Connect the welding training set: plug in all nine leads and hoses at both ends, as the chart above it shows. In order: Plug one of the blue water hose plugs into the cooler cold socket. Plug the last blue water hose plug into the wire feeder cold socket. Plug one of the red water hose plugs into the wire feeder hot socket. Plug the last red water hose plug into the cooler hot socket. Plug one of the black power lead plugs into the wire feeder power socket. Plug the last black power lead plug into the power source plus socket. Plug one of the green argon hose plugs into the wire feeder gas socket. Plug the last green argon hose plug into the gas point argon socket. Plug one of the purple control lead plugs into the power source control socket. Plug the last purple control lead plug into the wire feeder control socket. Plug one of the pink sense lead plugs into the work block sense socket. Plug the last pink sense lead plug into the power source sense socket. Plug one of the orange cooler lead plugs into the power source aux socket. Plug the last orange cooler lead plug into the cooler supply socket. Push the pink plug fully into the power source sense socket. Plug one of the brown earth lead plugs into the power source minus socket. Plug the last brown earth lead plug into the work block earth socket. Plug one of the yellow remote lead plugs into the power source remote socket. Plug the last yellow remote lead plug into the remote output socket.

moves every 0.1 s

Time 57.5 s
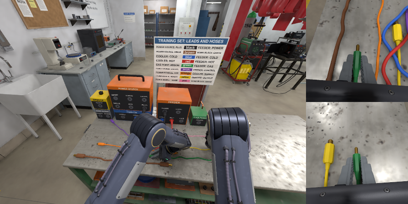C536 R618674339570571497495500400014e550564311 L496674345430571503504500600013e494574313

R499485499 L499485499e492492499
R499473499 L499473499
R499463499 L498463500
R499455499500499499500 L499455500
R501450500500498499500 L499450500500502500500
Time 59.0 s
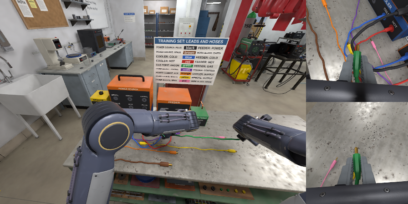C536 R623628348559572536546506411014e570542265 L502627358447573543557493582013e472550297

R494503521502481500500 L516504523502520499500
R487513526502481501500 L521513527502520499500
R480522531502481501500 L526522529502520498500
R475526533502482501500 L530527529502520498500
R473527532502482502500 L532529528502520498500
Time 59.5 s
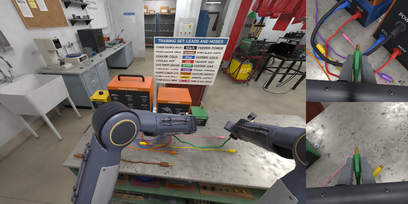C536 R615638363543572555572510431014e569544273 L515636373467572561581490557013e475554301

R471528531503481502500 L534530527502520498500
R471528528503482502500 L534529524502520498500
R468528527502482501500 L535529522502520497500e510520519
R469526525502482501500e473520541 L535528520501520497500
R469526523502482501500e482522536 L536528518501520498500
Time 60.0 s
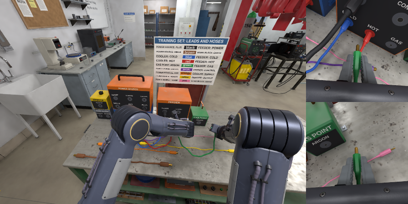C536 R600653378520570568590514459014e557552294 L533651385492571570596486525013e482563310

R469525521502482501500e490522532 L536527515502520498500
R469525519502483501500e495522528 L536527513502519497500
R472522516502484502500e498520524 L533525510501518497500
R476519513501487501500 L527521508501515498500
R482514509501490501500 L520515505501511499500
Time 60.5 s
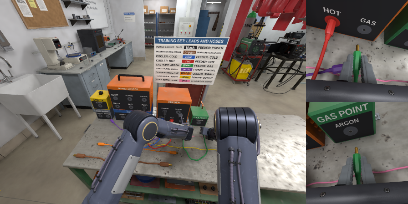C536 R586665388499569573598516486014e554562308 L550663391516569571598483495013e487573316

R488508505501494501500 L512509503501507499500
R494503501 L505504500
R496500500500499500500 L501501499
hold
hold
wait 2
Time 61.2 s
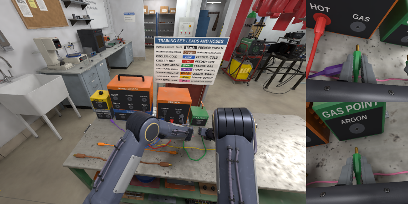C536 R584666389495568573598517490014e554564310 L552665392519568570598482490013e489576318

R500498503 L499499503
R502498507 L499498507
R503497513 L499498513
R504497516 L499498516
R503497516 L499497516500501499500
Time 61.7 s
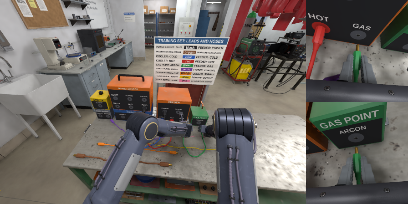C536 R585666395495568573598517490014e556566311 L552665398519569570598482491013e488578320

R502497515 L500497515
R501497513 L499498513
R501499511 L500499511
R500499510 L500498510500500500500
R500498511500501500500 L500499511
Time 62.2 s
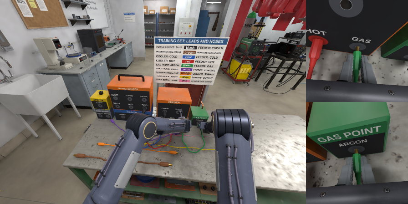C536 R586665401495569572598517490014e557569314 L553664404520569570598482490013e487582324

R501498513 L500499513
R501498514 L501499514
R501499514 L501499514
R501499514 L501499514
R501498511
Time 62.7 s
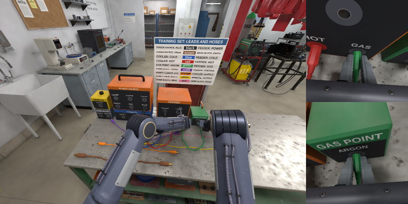C536 R587665405495570571598517490014e557571317 L553664408520570569598482490013e487586328

hold
hold
R501498507e496502502 L500499507
R500498504502501499500 L500499503501500499500
R500498500501501499500 L500499500500500500500
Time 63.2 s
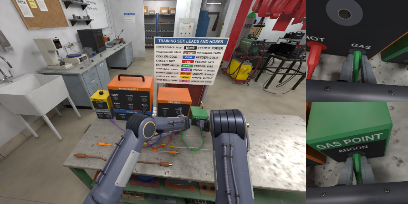C536 R587665404496570571598517490014e556571316 L553664407520570569598482490013e486585326

R499498497500500500500 L499499497
L499499497
hold
hold
hold
R499499497500500500514 L499499497500500500514
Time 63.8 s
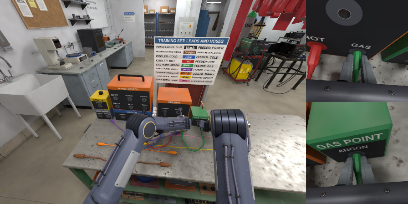C536 R586665403495570571598517490014e555570315 L553664406520570569598482490013e486584325

hold
hold
hold
R499498497
hold
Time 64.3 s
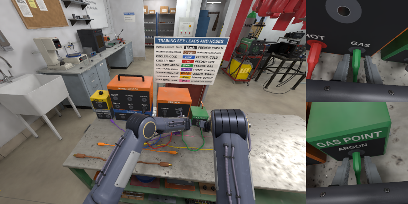C536 R587665402495570571598517490028e556570315 L553664406520570569598482490027e486584325

hold
hold
hold
R500494495 L498494495
R501488490500501500500 L496488491
R505482481500503500500 L492481483500499500500
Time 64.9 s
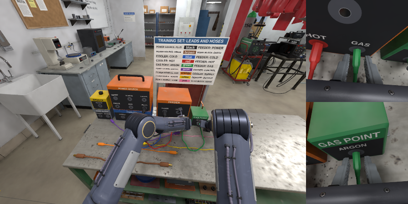C536 R587663401495570571598517489028e556567313 L552662404520570569598482490027e485582324

R509479473500505499500 L487478475499498500500
R514476464499507499500 L483476467499496501500
R518476457499510499500 L479476462500495501500
R521478452499513499500e501473466 L477477458500494502500e487468476
R523480450499514499500e501475464 L475479457499493502500e486471477
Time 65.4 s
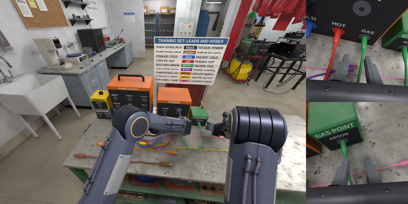C536 R594653384505571571596516477028e557554298 L545652390515570570598483495027e480565313

R523481449498514499500e504477461 L475481456499492502500e486474476
R523482450498514499500 L476482457499492502500
R523481448498515499500 L476481456499493502500
R521483449499514499500 L476482458500493502500
R516486457499513498500e526490446 L477485466500494502500
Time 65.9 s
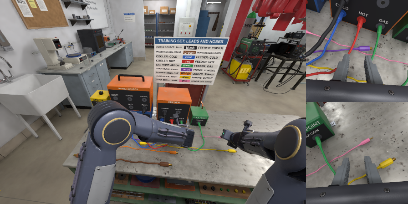C536 R607642355526572564586514450028e563543273 L531641365503571570599487510027e472552300

R512488463499512498500e534497445 L477487472499494501500
R507489469498512499500 L473490478499494501500
R499492474498512499500 L465492485499494502500
R491496483498513499500 L455495495499493502500
R484498491499514498500 L448499504499493502500
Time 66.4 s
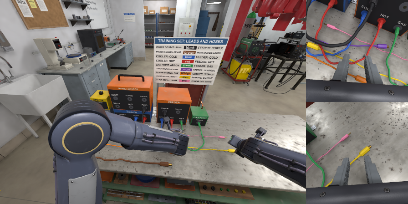C536 R610638341539573556575511434028e575542251 L517636356495572569598489519027e461545292

R479500496499514499500 L444501510500493502500
R476500498499514499500 L442502511500493502500
R475500497499514499500 L442502511500493501500
R474500496498514498500 L442501510499493501500
R473501495498514499500 L442501510499493502500
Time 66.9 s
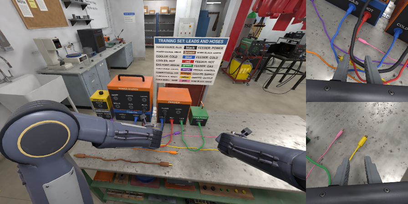C536 R598638339555573541553507415028e567540259 L485637362483572567594492532027e446543288

R473501496499514499500 L443501510500493502500
R471501495499514499500 L442501511500493502500
R470500493499514499500 L443501510500493502500
R469500493499514499500 L443501510500493502500
R469500492498514499500 L442501509500493502500
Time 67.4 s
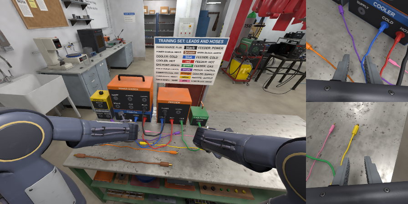C536 R583639336565572524530505405028e552540268 L455638368473572564590495544027e436543284

R468500492498514499500 L442501509499493502500
R466500492499514499500 L443501509499493502500
R465500492499514499500 L443500509500493502500
R464500492498514499500 L443501509500493502500
R467500492498513499500 L449502511500493501500
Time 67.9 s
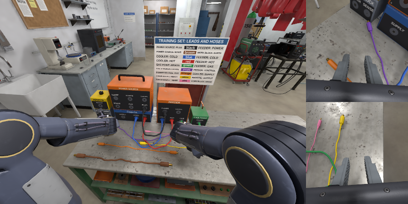C536 R565639333570571504504501400028e537543275 L425639373463572559584499555027e430544283

R472500493499512499500 L458505516500494501500
R479500494500509500500 L469510524500496501500
R487500496500506500500 L482515533500497501500
R493500497 L493519540
L502522545
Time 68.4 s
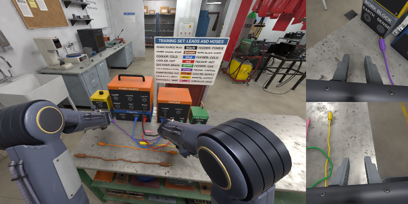C536 R554639330571570493490500400028e530546278 L410646388458572556579500561027e432550299

L506523548
L508524550
L507522547
L507520542
L506515532
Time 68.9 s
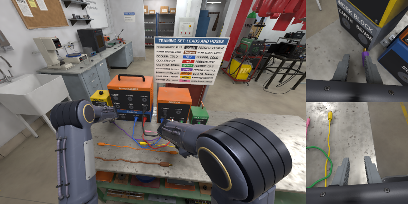C536 R554639330571571493490500400028e530546277 L412658413457572555579500561027e437565320

L505511523
L504505513
L502501505
hold
hold
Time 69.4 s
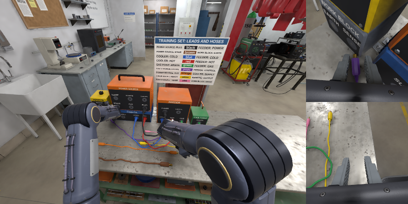C536 R554639330571571493490500400028e530546277 L413662420458571556580500561027e437571325

L501499499
hold
R502500499 L503499499
hold
R502500499
L501499499
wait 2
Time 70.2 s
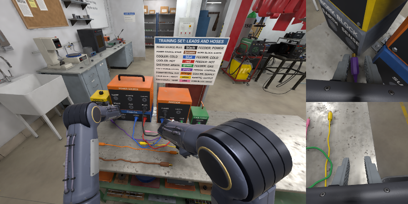C536 R555639330571570493490500400028e530546277 L414662420458571556580500561027e438571325

L500500499
L500503499
L500507498501500501500
L500511498
L501513498
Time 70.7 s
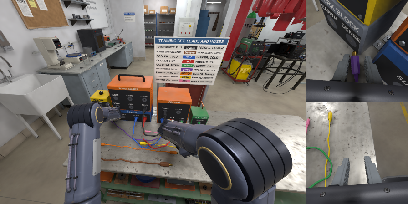C536 R555639330571571493490500400028e530546277 L413666420457571556580500561027e439572327

L500514498500499500500
L501515499
L501514499
L501510499
L501506499
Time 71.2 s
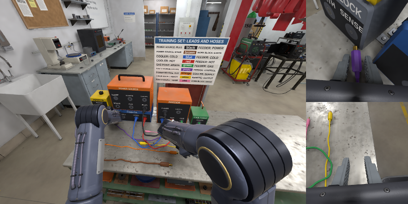C536 R555639330571571493490500400028e530546277 L414673419457571556579500561027e442576330

L500503499
hold
hold
L501499499500500500472
hold
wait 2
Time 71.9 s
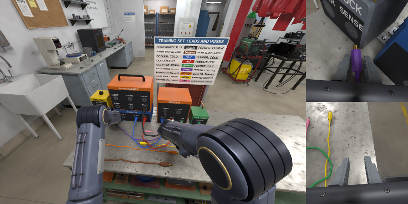C536 R555639330571571493490500400028e530546277 L414674419457571556579500561025e442577330

hold
hold
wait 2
L501493498
L501487495
R501499499 L498481486500500500500e494483488
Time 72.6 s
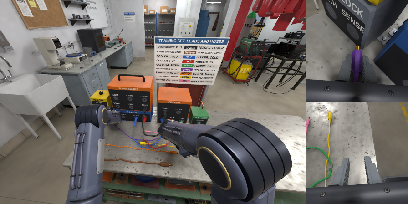C536 R555639330571570493490500400028e530546277 L414671418457571556579500561017e442575329

R501499500 L495479476500498500500e493478483
R501500501500499500500 L492480465500496499500
R501500502500498500500 L489484456499495498500
R501499502500497500500 L487489449498493498500
R500499503500497500500 L485494446498492498500
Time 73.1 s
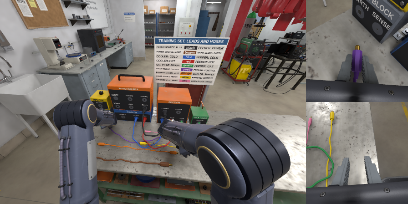C536 R555639331571570495493500400028e530546278 L409663400455572552575499567017e439562317

R498500504500496500500 L484497445498491497500
R495500505500496501500 L483497447498491496500
R489499506500496501500 L481497449498489496500
R483499508500495500500 L480496452497487496500
R475500511500493500500 L478496455496485495500
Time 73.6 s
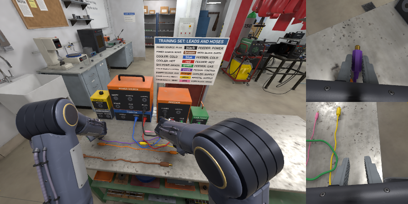C536 R551639334571571499499500400028e528546279 L400662376451576543563497578017e434552304

R470500512500493500500 L478496458496483494500
R466499513500493500500 L479496458496482494500
R465499513500493500500 L481495459497482494500
R465499513500493501500 L482494460497482494500
R466499513500493501500 L483494461496482494500
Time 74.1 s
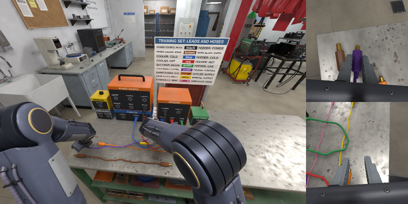C536 R533639342570571509513499401028e519550281 L388659352450584520533497594017e427548292

R470500511500493500500 L487495465496485494500
R475500509501494500500 L490495470497487495500
R482499506501496500500 L494495478498490497500
R488499504 L496497486499494498500
R495499502500499501500 L499498493499497499500
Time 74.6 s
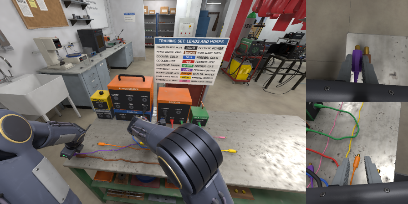C536 R520639347569571515521500402028e513554282 L383657339455589506512499599017e424546285

R499500500
hold
hold
hold
B500506500
